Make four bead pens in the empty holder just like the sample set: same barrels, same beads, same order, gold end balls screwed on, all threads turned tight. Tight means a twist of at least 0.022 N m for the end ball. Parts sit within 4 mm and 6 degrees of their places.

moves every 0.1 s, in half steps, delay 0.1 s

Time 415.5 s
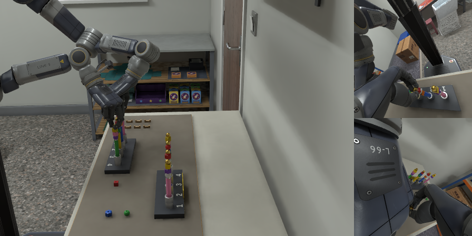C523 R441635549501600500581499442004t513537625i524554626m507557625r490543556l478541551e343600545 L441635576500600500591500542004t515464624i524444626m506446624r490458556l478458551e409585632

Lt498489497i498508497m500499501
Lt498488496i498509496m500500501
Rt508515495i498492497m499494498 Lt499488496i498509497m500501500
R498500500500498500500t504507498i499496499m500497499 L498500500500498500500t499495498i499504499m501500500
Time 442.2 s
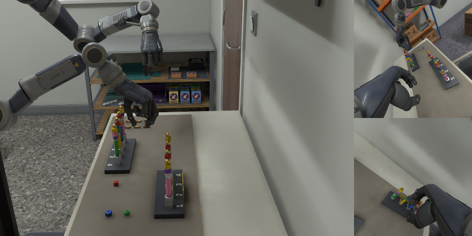C523 R466620518500600500600500501025t515527624i524566626m507567626r490540566l479539559e374601491 L466607607500600500490500600025t516473624i523434625m506433625r490459566l479460559e400586652

hold
hold
hold
hold
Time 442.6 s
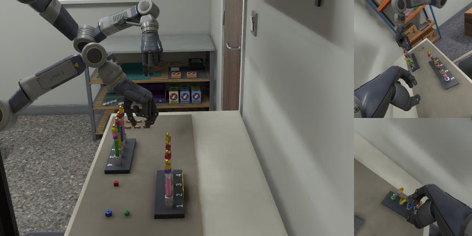C523 R466620518500600500600500501025t515527624i524566626m507567626r490540566l479539559e374601491 L466608607500600500491500600025t516473624i523434625m506433625r490459566l479460559e400586652

hold
hold
hold
hold
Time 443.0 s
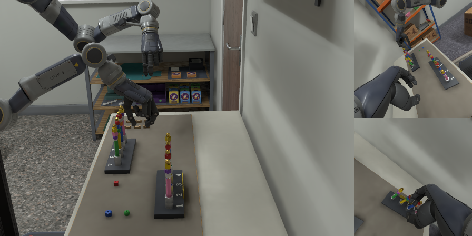C523 R466620518500600500600500501025t515527624i524566626m507567626r490540566l479539559e374601491 L466608607500600500491500600025t516473624i523434625m506433625r490459566l479460559e400586652

done
